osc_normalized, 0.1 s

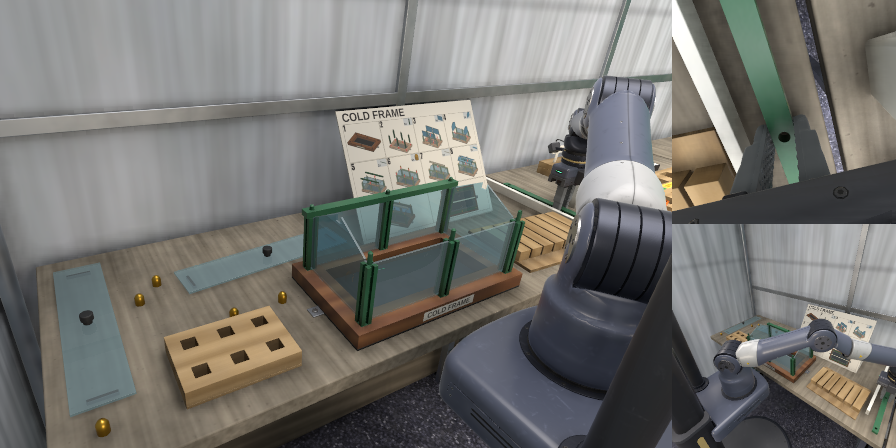R 449 -546 25, 0 0 -100, -1 -100 0, 20. Base. Camera -154 569 504, 74 -49 -46, -53 -85 6

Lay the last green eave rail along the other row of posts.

[-0.006, 0.022, 0.111, 0.001, 0.001, -0.028, 1.00, 0.000, 0.000, 0.000]
